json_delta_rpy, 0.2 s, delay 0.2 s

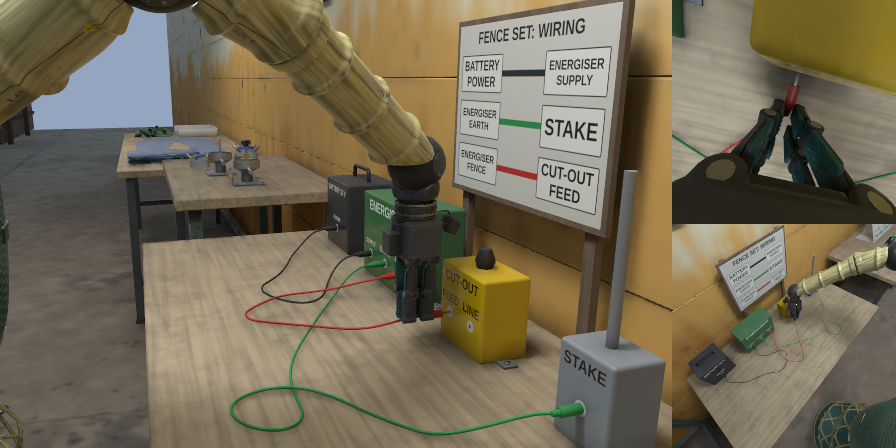R 795 -345 883, 2 0 -100, -12 -99 0, 12. Base. Camera 337 -1139 1235, 37 90 -23, 93 -38 0

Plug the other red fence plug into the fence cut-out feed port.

{"arm": {"position": {"x": 1.5, "y": 0.2, "z": 0.0}, "grip": 0.00}}
